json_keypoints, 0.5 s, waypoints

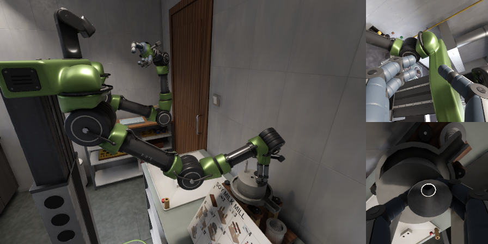R 735 -308 271, -2 -4 -100, -59 -81 5, 24, tips 0 -20 144, 12 20 145, -12 21 146. L 280 43 808, -51 -84 -19, -55 14 82, 34, tips 0 26 145, 12 -25 147, -12 -25 147. Base. Camera 155 -781 805, 35 86 -36, 92 -38 -1
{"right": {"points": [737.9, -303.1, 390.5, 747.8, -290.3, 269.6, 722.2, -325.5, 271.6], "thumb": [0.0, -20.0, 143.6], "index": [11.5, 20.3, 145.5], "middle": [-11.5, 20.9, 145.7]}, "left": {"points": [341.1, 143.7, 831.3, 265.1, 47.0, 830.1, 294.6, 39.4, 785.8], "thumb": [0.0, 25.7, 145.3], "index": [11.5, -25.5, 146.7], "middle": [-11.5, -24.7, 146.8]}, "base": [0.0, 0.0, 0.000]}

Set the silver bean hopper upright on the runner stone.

{"right": {"points": [737.6, -302.6, 382.2, 742.6, -296.6, 261.7, 727.0, -318.2, 262.9], "thumb": [0.0, 6.3, 131.5], "index": [11.5, -2.5, 135.2], "middle": [-11.5, -3.6, 135.0]}, "left": {"points": [340.9, 143.9, 831.3, 264.9, 47.1, 830.1, 294.4, 39.5, 785.8], "thumb": [0.0, 25.8, 145.2], "index": [11.5, -25.2, 146.6], "middle": [-11.5, -25.1, 146.9]}, "base": [0.0, -0.1, 0.000]}
